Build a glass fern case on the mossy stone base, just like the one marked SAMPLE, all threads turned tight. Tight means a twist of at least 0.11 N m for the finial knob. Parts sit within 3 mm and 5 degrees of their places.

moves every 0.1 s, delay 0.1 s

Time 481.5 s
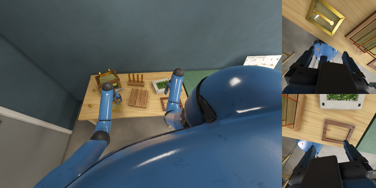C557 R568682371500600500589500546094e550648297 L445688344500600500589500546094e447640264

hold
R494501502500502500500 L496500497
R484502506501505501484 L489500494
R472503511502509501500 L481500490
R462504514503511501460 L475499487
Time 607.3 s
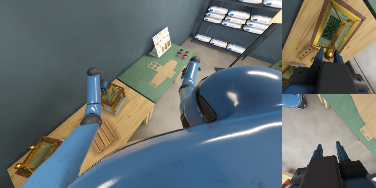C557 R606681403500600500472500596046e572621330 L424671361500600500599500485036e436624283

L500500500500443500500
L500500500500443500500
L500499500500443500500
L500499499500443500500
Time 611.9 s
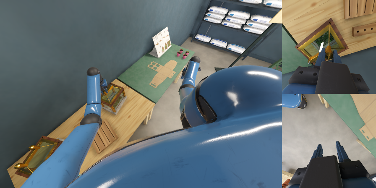C557 R606681403500600500472500596046e572621330 L423671361500600500406500466026e436624283

hold
hold
L500499500
L500499500500487500500
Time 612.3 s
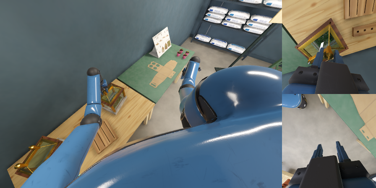C557 R606681403500600500472500596046e572621330 L423671361500600500406500466036e437625283

L500499500500465500500
L500500500500449500500
L500500500500445500500
L500500500500444500500
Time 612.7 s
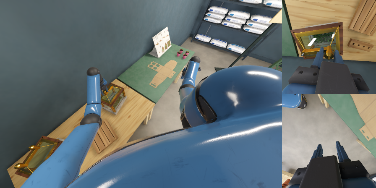C557 R606681403500600500472500596046e572621330 L423671361500600500439500421036e436624283

L500499499500444500500
L500499499500444500500
L500500500500445500500
L500500500500445500500
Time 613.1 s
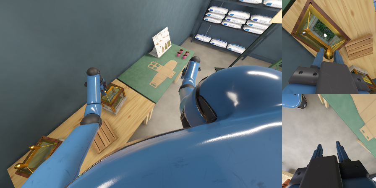C557 R606681403500600500472500596046e572621330 L423671361500600500510500400036e436625283

L500500500500444500500
L500500500499444500500
L500499499499444500500
L500499499500444500500
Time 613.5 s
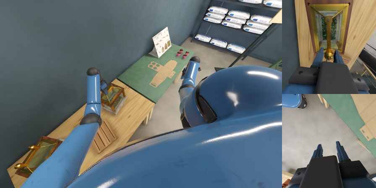C557 R606681403500600500472500596046e572621330 L423671361500600499587499451036e436624283

L500500500500444500500
L500500500500444500500
L500499500500445500500
L500500499500445500500
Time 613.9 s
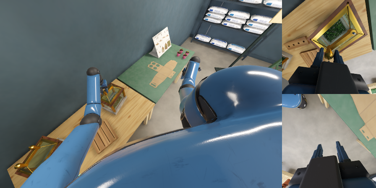C557 R606681403500600500472500596046e572621330 L423671361500600500594500534036e436624283

L500500500500444500500
L500500500500444501500
L500499500500444501500
L500499499500444500500
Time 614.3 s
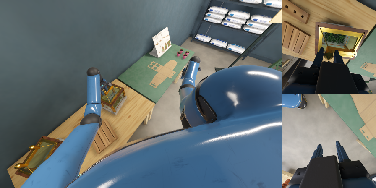C557 R606681403500600500472500596046e572621330 L423671361500600500536500593036e436624283

L500500499500444500500
L500500500500457500464
L500500500500480500500
hold
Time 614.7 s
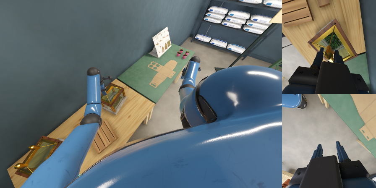C557 R606681403500600500472500596046e572621330 L423671361500600500470500595036e436624283

hold
hold
hold
L500500500500513500500
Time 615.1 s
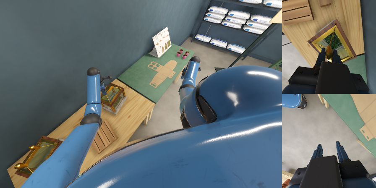C557 R606681403500600500472500596046e572621330 L423671361500600500466500594026e436624283

L500500500500535500500
L500500500500551500500
L500500500500555500500
L500500500500556499500
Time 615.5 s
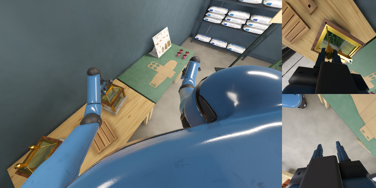C557 R606681403500600500472500596046e572621330 L423671361500600500522500597026e436624283

L500500500500556499500
L500500500500556499500
L500500500500556499500
L500500500500556499500
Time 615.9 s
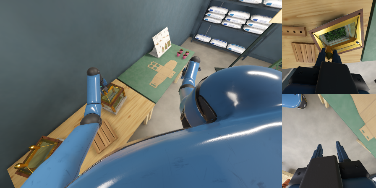C557 R606681403500600500472500596046e572621330 L423671361500600500588500547026e436624283

L500500500500555499500
L500500500500555499500
L501500500500556499500
L501500500500556499500
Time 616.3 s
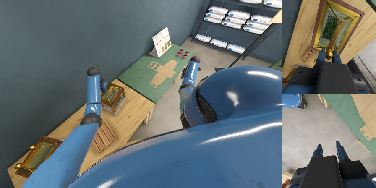C557 R606681403500600500472500596046e572621330 L423671361500600500597500474026e436624283

L500500500500556499500
L500500499500556499500
L500500499500556499500
L501500500500556499500
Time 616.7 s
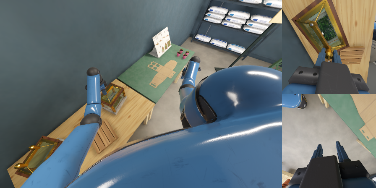C557 R606681403500600500472500596046e572621330 L423671361500600500534500406026e436624283

L501500500500556500500
L500500500500555500500
L500500499500555500500
L500500499500556500500
